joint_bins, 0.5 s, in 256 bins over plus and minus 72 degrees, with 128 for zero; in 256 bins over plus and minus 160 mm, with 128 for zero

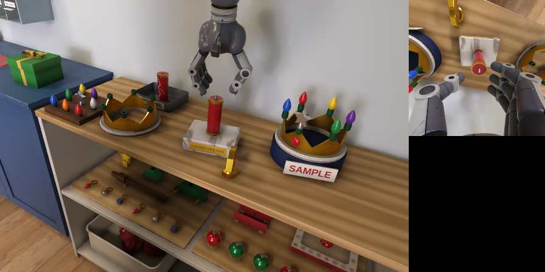R joints 40 59 39 83 -54 51 -108, 721 -156 994, 17 5 -98, -25 97 0, 55, tips 0 -40 176, 30 38 178, 0 39 178, -30 37 178. Torso joints 915. Camera 48 -467 1287, 76 39 -53, 49 -87 6

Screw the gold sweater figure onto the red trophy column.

140 124 128 138 126 130 121 92 128 128 128 128 128 128 128 128 128 128 128 128 128
